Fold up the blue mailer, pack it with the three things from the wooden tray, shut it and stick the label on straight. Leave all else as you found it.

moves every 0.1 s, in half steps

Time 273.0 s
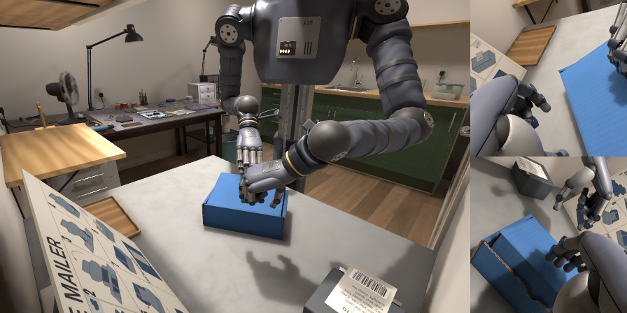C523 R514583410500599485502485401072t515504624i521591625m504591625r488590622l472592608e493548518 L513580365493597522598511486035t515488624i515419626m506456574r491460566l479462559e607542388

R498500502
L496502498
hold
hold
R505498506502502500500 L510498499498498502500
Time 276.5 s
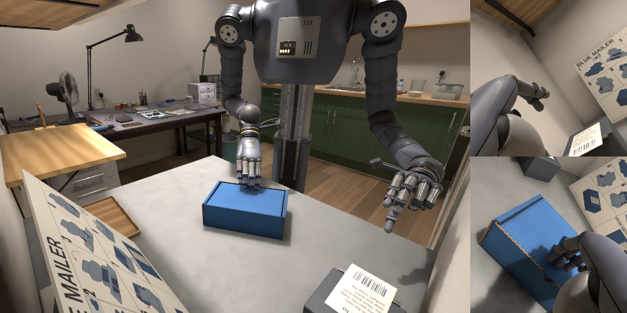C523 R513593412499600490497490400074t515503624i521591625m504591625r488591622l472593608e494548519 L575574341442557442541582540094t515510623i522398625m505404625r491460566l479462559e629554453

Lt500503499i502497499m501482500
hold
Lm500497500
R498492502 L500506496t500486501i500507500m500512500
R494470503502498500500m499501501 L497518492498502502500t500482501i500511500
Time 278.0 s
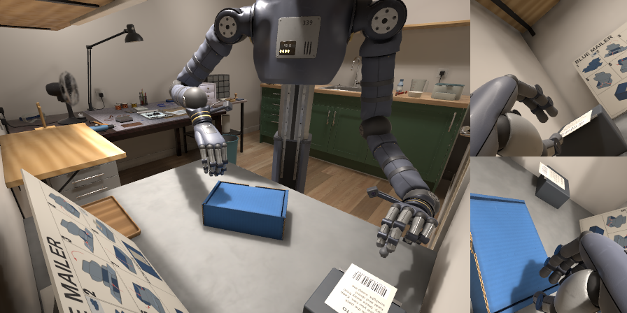C523 R484577401504600492551491414017t515530624i521562625m504562625r488563622l473565610e441534499 L571588334437550440536587534023t516470623i523432625m506431624r490460565l479461558e619558442

R431482471500462500500t500503499i500498499m500498499 L487512489500500502500t499508502i501499501m500499501r500500501l500500501
R430480469500464500500t501515496i500493498m500496499e451458457 L487512489498500502500r500500501
R447484477502472498500t499494503i500505502m500503501 L489510487
R475492489500486498500t500502500i500499500m501500500 L489510489
Rt499491503i500505502m500503501 L489512489498500502500t500501500
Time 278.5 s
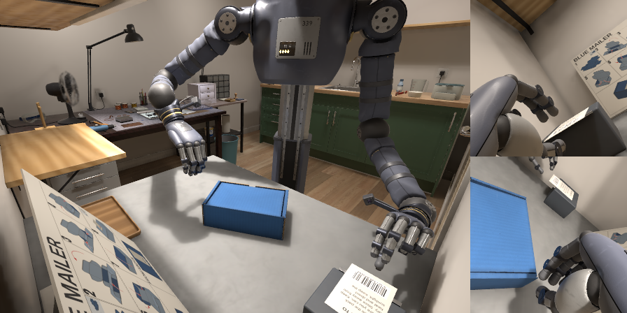C523 R471574395506600493569491429007t515538623i521558624m504560625r488563622l473565610e430524490 L568591331437548439535588533030t515476625i524431626m506431625r490460566l479461559e615559438

R502500502500500500500i500503501 L489510489
L491508493
L494504497
hold
hold
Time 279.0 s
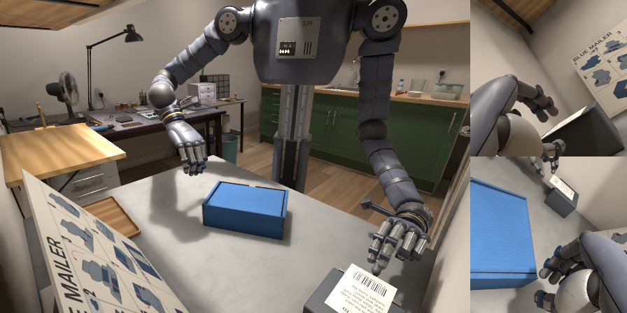C523 R471574395506600494569491429015t515532625i521562626m504562625r488563622l473565610e430524490 L566592330436547439534588533030t515476624i524431626m506431625r490460566l479461559e613559435

hold
L502500500
hold
L504500498
hold
L502500500
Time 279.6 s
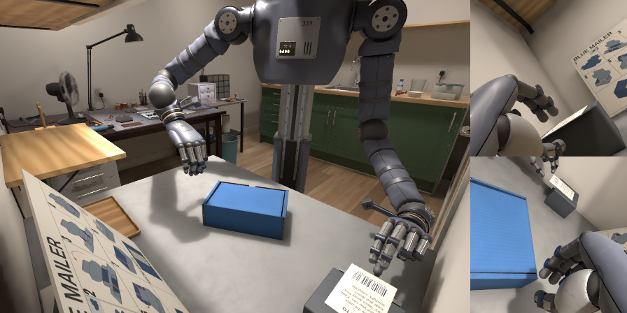C523 R471574395506600494569491428015t515532625i521562626m504562625r488563622l473565610e430524490 L567592329436547439534588533030t515476624i524431626m506431625r490460566l479461559e613559435

hold
hold
L491502493
L484504486
L480504482
L482506484500498500500
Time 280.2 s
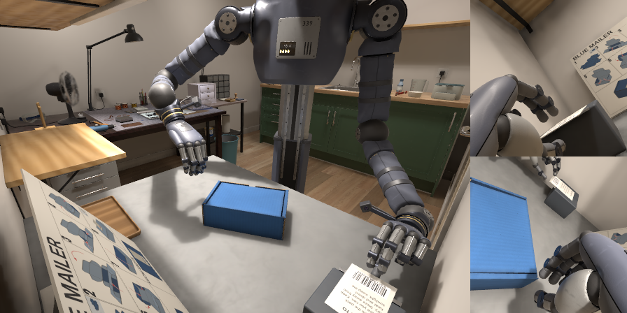C523 R471574395506600494569491428015t515532625i521562626m504562625r488563622l473565610e430524490 L564593327436547439534588533030t515476624i524431626m506431625r490460566l479461559e611559432

L482506484
L484506486
L489502491
L496500496
hold
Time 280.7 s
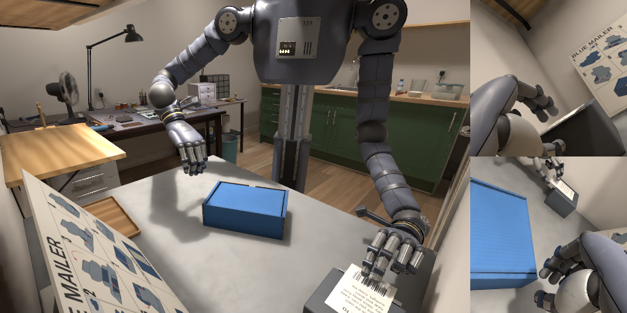C523 R471574395506600494569491428015t515532625i521562626m504562625r488563622l473565610e430524490 L561594324437547439534588533030t515476624i524431626m506431625r490460566l479461559e608559429

Lt500495500i500506499m500504500
hold
Lt500495500i500506500m500505500
Lt500495500i500504500m500505500
Lt500496500i500504500m500505500
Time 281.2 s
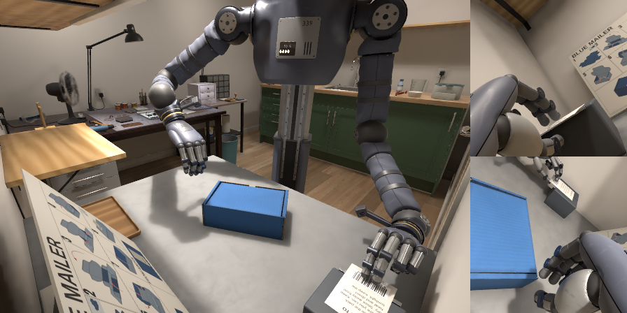C523 R471574395506600494569491428015t515532625i521562626m504562625r488563622l473565610e430524490 L561594324437547439534588533016t515469624i524439625m506437625r490460566l479461559e608559429

Lt500496500i500505500m500505500
Lt500495500i500505500m500505500
Lt500495500i500505500m500505500
Lt500495500i499502500m500505500
Lt500495500i499500500m501500500
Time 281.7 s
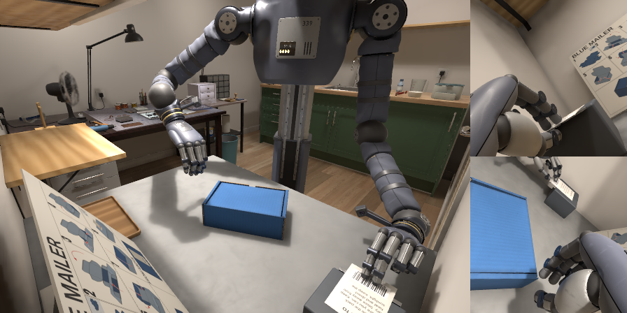C523 R471574395506600494569491428015t515532625i521562626m504562625r488563622l473565610e430524490 L561594324437547438534588533003t515462625i524443626m506444626r490460566l479461559e608559429

Lt500495500m500499500
Lt500498499i500503499m500502499
Lt501494497i499506498m500506498r500500499l500500499
Lt501492497i499507498m500507498r500500497l500500497
Lt501491497i499507498m499507497l501500497
L500502502500500500500t501490497m499507497r500500497
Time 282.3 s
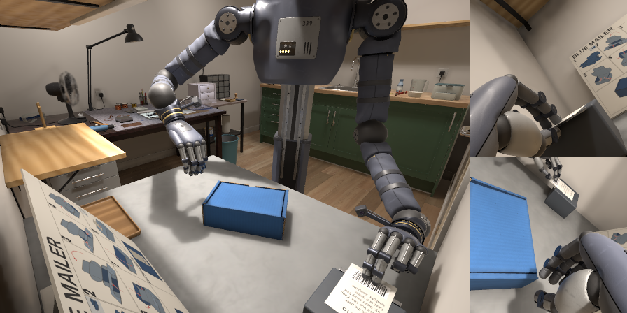C523 R471574395506600494569491428015t515532625i521562626m504562625r488563622l473565610e430524490 L561593324437547438534588533000t515459624i524445626m506444626r490460563l479461557e608559429

Lt501490496m499508496r500500497l501499498
L500504500t501489496i498507497l500500498
Li498508497r500500497l500500498
L502502502l500500498
L507492505m500508496r500499497l500499498
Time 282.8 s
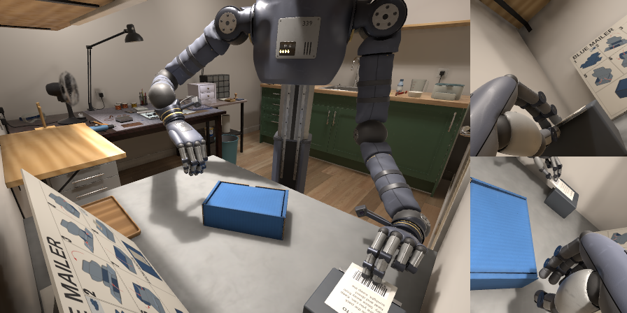C523 R471574395506600494569491428015t515532625i521562626m504562625r488563622l473565610e430524490 L561593324437546438533589532000t515458623i524445625m506444625r490460559l479460554e608559429

L513480511e522500522
L518472518e529498529
L522468522m499505498r500499499l500499499
L520464520
L520464518
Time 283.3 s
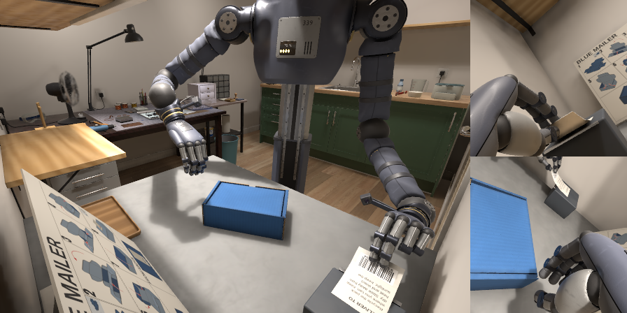C523 R471573395506600494569491429015t515532625i521562626m504562625r488563622l473565610e430524490 L565586328437547438534588533000t515457624i523447625m506446625r490458557l478459552e614559436

L522462520i499505498r499499499
L525460524
L529458525
L529454527500500500500
L529448527502500498500e550486535
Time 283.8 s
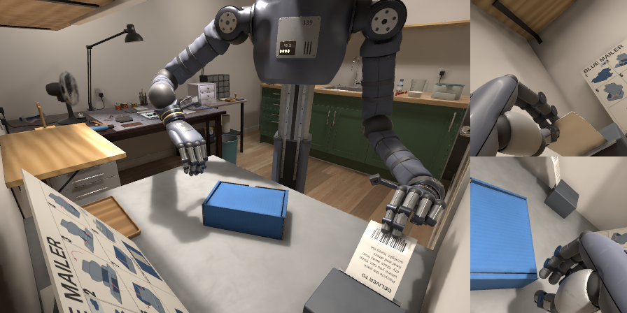C523 R471574395506600494569491429015t515532625i521562626m504562625r488563622l473565610e430524490 L572575334437547439534588533000t515457624i524447625m506446625r490458556l478458551e622557445

L523444530504498498500e554482537
L502450538504496498500
L479464546504492498500
L449480554504488498500
L428492558504486498500
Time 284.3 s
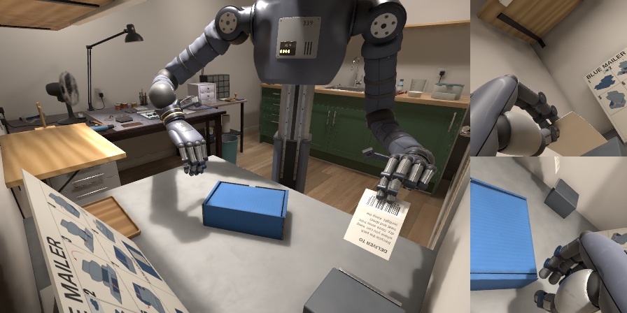C523 R471573395506600494569491428015t515532625i521562626m504562625r488563622l473565610e430524490 L569564345442552437534586539000t515457624i524447625m506446625r490458556l478458551e629553458

L420498561504484498500e452496563
L420500561504484498500e446492564
L420500561504484498500
L420500561504484498500e421484569
L422500558504486498500e420478565
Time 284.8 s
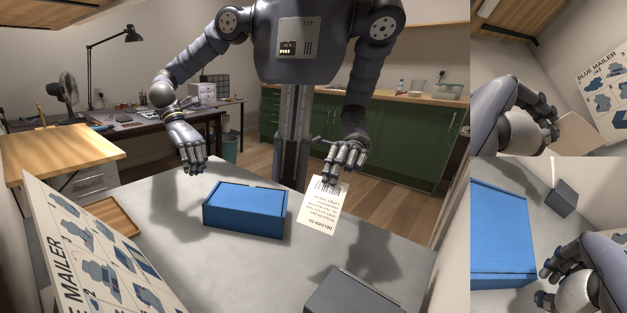C523 R471574395506600494569491428015t515532625i521562626m504562625r488563622l473565610e430524490 L548564361453556431530583547000t515457624i524447625m506446625r490458556l478458551e612551476

L450500537504490498500
L481500512
hold
hold
hold
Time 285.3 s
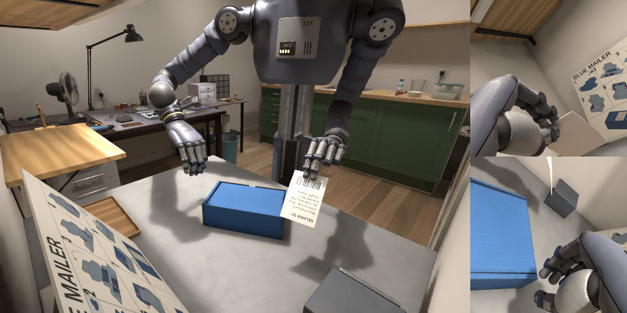C523 R471574395506600494569491428015t515532625i521562626m504562625r488563622l473565610e430524490 L542564366457557430529582550000t515457624i524447625m506446625r490458556l478458551e604548481

L500500502
hold
L482496500502504498500
L449492497506512495500e590532414
L429488497509518491500e618540357
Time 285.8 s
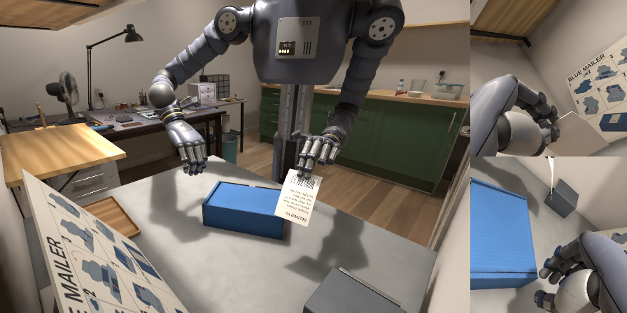C523 R471573395506600494569491429015t515532625i521562626m504562625r488563622l473565610e430524490 L536563366455559433532581550000t515457624i524447625m506446625r490458556l478458551e612552474

L428490499511518491500e594532337
L426496506513518489500e544520361
L427494512509514489500e504514399
L432494525507506493500e471510455
L444498538504494498500e454510505
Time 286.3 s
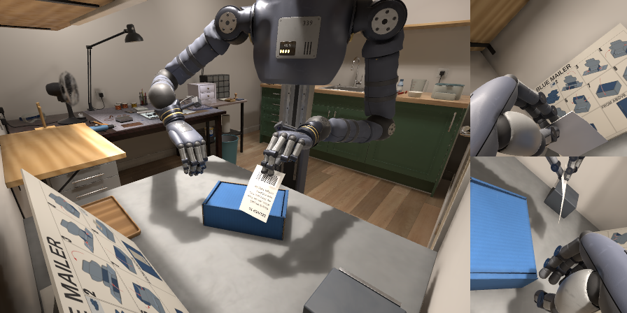C523 R471574395506600494569491428015t515532625i521562626m504562625r488563622l473565610e430524490 L517562368453569445545573552000t515457624i524447625m506446625r490458556l478458551e621557444

L457502549500484500500e444506544
L466506560498474500500i498506498r500499499l500500499e443502566
L469508570496468502500e446496562
L469508572494466503500e448496546
L469508572494464503500e445496532
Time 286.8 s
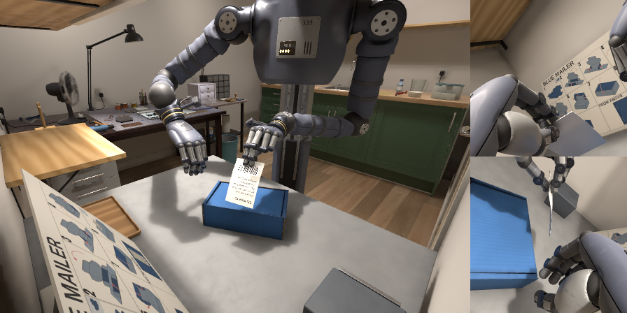C523 R471574395506600494569491429015t515532625i521562626m504562625r488563622l473565610e430524490 L507564384467567434530574560000t514457624i523447625m506446625r490457556l478458551e607558457

L471506569494464503500e441498516
L479504552494472503500e452498503
L491502525e476498499
hold
L502500498500500500500
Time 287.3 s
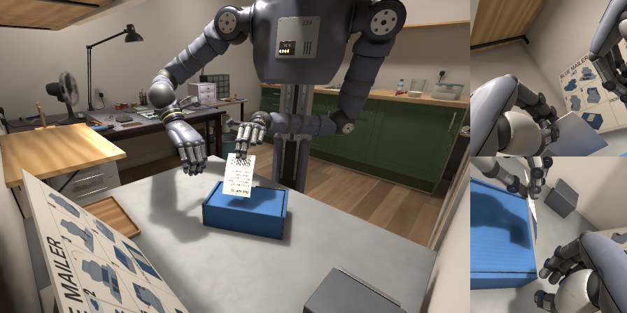C523 R471574395506600494569491429015t515532625i521562626m504562625r488563622l473565610e430524490 L503564395480564426517577562000t514457624i523447625m506446625r490457556l478458550e598557459

hold
hold
R504504498 L498514500e502504482
R508506495 L500528500e504508465
R510508495 L502534498e504510459
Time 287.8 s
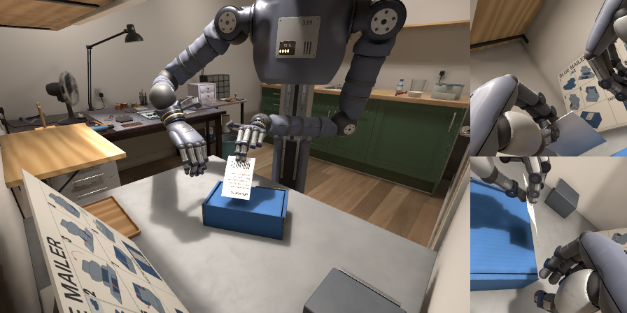C523 R472574395506600494569491428015t515532625i521562626m504562625r488563622l473565610e430525489 L503567395480564426517577561000t514457624i523447625m506446625r490457556l478458550e598558455

R512508495 L502534500e502508460
R512508495 L502530504e501504470
R510510497500498500500 L503526510e502502480
R510510497 L504524516e500502482
R510508495 L504522518e501502490
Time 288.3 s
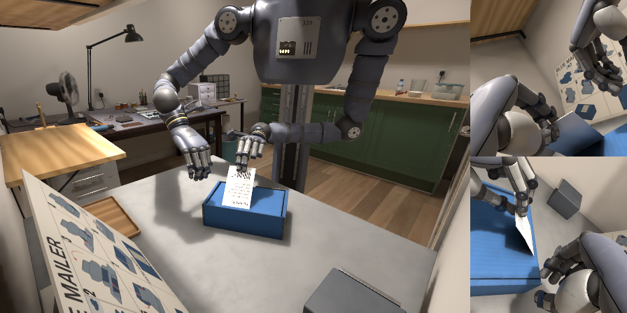C523 R474577394506600494570491429015t515532625i521562626m504562625r488563622l473565610e432528488 L504575397480564426517577561000t514457624i523447625m506446625r490457556l478458550e599559447

R510508495 L506522515
R510508495 L506524515
R510508495 L506526515
R510508495 L503524514
R508508495 L503524514
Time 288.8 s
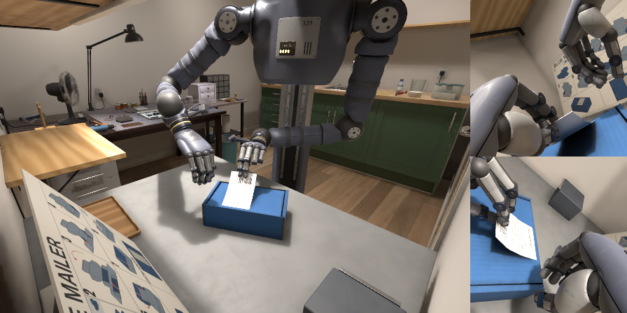C523 R477579392506600494570491429015t515532625i521562626m504562625r488563622l473565610e434530486 L505582401480564426517577562000t514457624i523447625m506446625r490457556l478458550e599559448

R510508495 L503524512
R510508497 L503522510
R510508497 L503520508
R506506497 L503520508
L503518506
